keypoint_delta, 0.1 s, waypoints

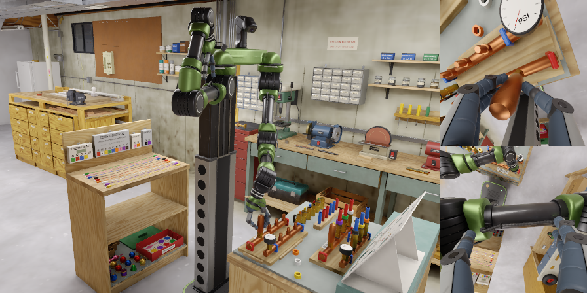R -50 90 1454, 0 100 0, -30 0 -96, 126, tips 0 -75 146, 12 74 147, -12 74 147. L 203 748 1375, 24 97 6, -93 25 -27, 21, tips 0 21 144, 12 -17 146, -12 -18 146. Base. Camera 1733, 1 27 96, 100 -3 0

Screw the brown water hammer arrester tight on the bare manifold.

R500500500 L500499513513496492487504463t500480492i500514495m500515495 B500501500
